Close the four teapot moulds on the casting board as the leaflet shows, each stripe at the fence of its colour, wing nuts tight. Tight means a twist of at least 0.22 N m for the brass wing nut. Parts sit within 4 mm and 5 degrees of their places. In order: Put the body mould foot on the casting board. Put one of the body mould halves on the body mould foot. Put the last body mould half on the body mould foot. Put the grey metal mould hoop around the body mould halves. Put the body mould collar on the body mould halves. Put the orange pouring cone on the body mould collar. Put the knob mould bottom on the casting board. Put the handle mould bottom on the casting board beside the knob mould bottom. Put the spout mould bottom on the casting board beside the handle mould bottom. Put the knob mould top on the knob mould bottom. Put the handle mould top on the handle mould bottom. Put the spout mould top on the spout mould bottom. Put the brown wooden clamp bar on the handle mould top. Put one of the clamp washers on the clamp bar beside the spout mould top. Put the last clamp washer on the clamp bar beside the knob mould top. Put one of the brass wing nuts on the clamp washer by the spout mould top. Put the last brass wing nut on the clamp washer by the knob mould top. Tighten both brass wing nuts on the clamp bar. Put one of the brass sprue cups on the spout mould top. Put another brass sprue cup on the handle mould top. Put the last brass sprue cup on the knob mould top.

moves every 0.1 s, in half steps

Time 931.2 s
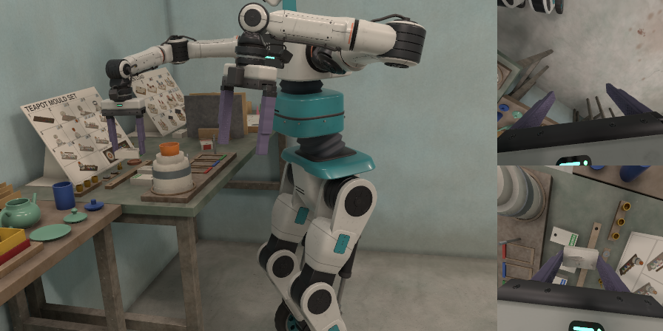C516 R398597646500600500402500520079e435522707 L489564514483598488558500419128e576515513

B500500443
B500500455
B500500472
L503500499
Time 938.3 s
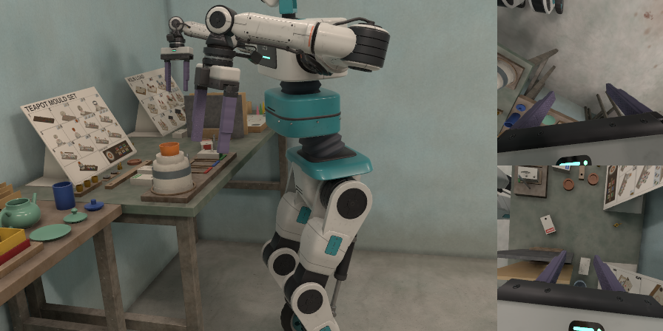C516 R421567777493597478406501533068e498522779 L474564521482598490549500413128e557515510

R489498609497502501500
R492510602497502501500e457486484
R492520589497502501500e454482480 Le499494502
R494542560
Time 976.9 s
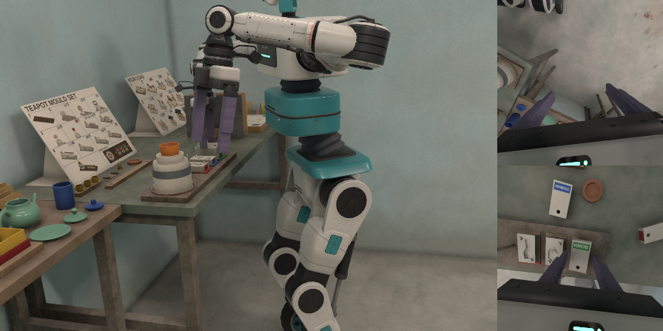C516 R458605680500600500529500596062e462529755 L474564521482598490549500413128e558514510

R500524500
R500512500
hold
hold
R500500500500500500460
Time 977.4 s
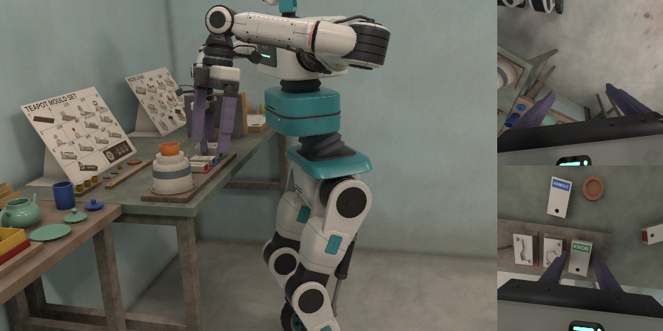C516 R458607680500600500529500596062e462531755 L474564521482598490549500413128e558514510

R500500500500500500460
R500500500500500500460
R500500500500500500460
R500500500500500500490
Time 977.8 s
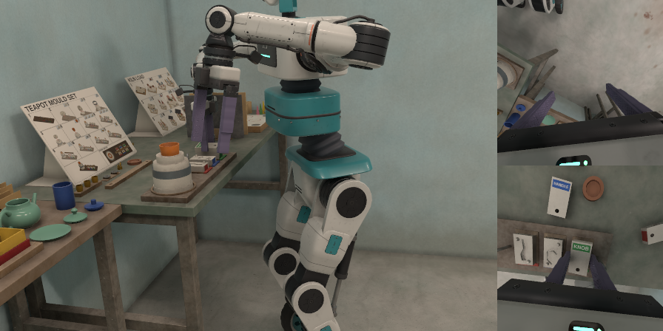C516 R458607680500600500529500596047e462531755 L474564521482598490549500413128e558514510

R500500500500500500490
R500500500500500500490
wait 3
R500502500
hold
hold
R500496500
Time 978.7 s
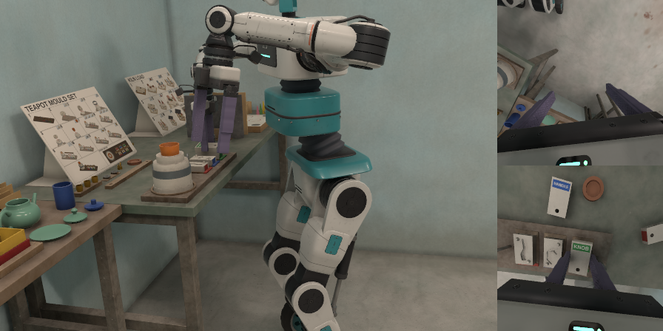C516 R458607680500600500529500596047e462531755 L474564521482598490549500413128e558514510

R502490501e499486502
R508488501500498500500e500488504
R512492502
R508496501501498498500
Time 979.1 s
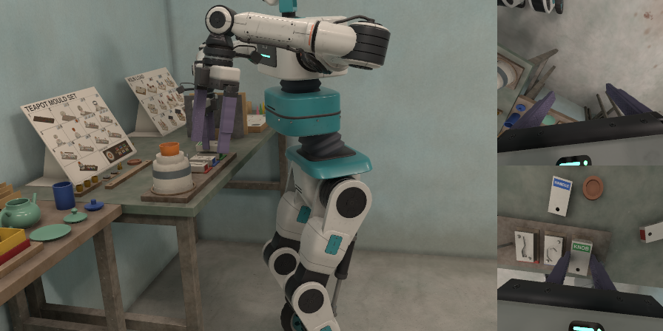C516 R459605681500600500528500596047e462529755 L474564521482598490549500413128e558514510

hold
hold
hold
R500500500495500502500
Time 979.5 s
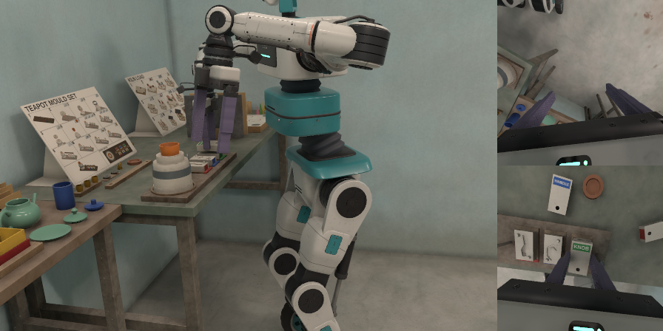C516 R460605681501600500527499596047e462529755 L474564521482598490549500413128e558514510

R500500500488500504500
R500502500483500504500
R501502498483500504500
R499506497488500504500
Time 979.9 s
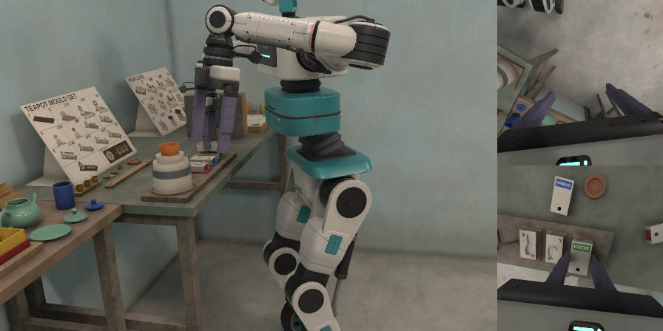C516 R460605680498599490527510596047e468529762 L474564522482598490549500413128e558514510

R500512500
R500514500498500499500
R500510500
R500506500
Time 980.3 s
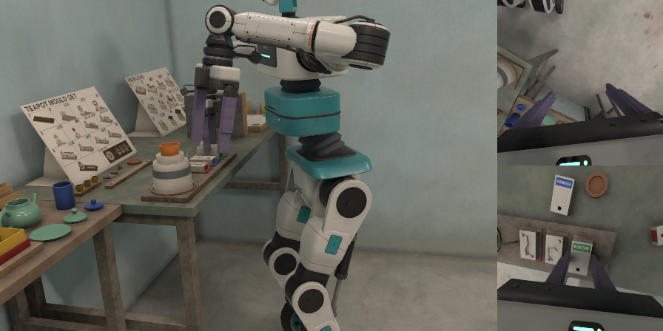C516 R460608680497599487527513595047e470530763 L474564521482598490549500413128e558514510

hold
hold
R500502500500500500510
R500502500500500500504
hold
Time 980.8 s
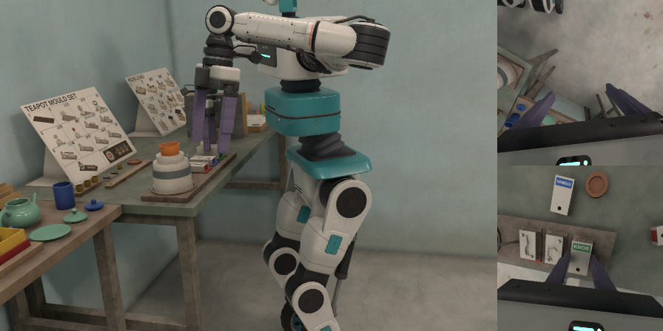C516 R459608680497599487527514595055e470530763 L474564521482598490549500413128e558514510

hold
hold
hold
R502500501500500500505
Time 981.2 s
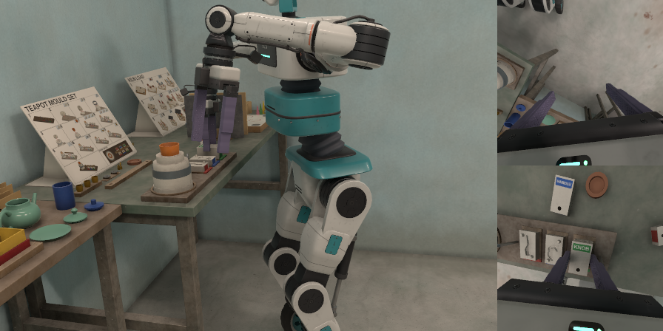C516 R459608680497599487527513595050e470530763 L474564522482598490549500413128e558514510

R502496501510500497500
R500488500519500496506
R498474499519500496500
R500466500511500498500
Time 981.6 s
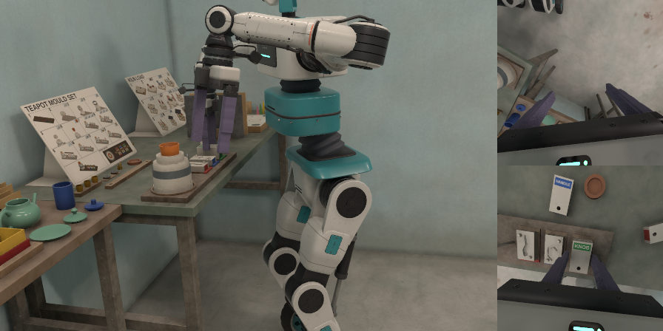C516 R460605680499600497527503596057e464530757 L474564521482598490549500413128e558514510

R500468500506500500500
R500478500
R500488500
hold
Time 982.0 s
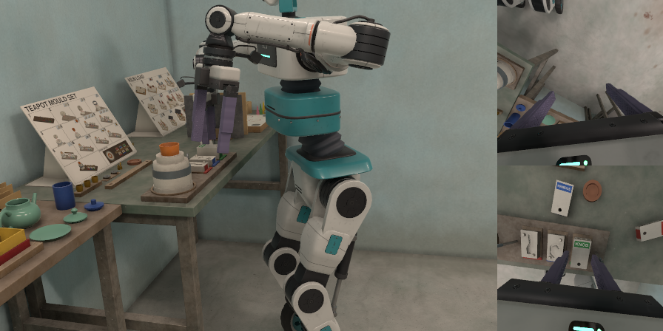C516 R460600680499600500527500596057e462528755 L474564521482598490549500413128e558514510

hold
hold
R501490498
R498476499501500498511
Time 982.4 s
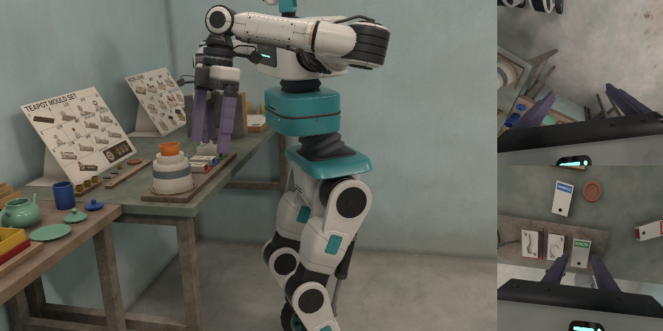C516 R460598680499600500527500596057e462527755 L474564521482598490549500413128e558514510

R486464497
R468462494500502500500
R440484488500506500500e487484489
R415510483500508500500
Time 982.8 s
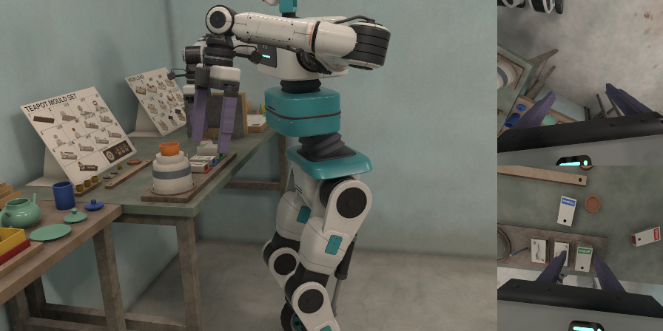C516 R450593678500600500530500595068e460524754 L474564522482598490549500413128e558514510

R401524480500508500500
R400526481499508502500
R404528483499510502500
R412534484499508502500
